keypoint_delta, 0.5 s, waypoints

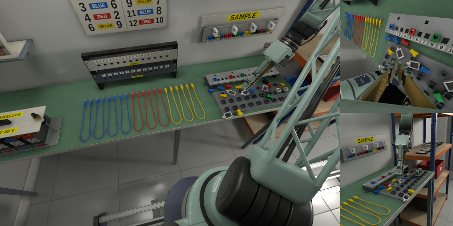R 432 629 594, -50 83 -26, 74 56 36, 12. Base. Camera 1579, 0 84 55, 100 0 0

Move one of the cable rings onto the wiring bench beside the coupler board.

R493513440468480530470482494 B500500500
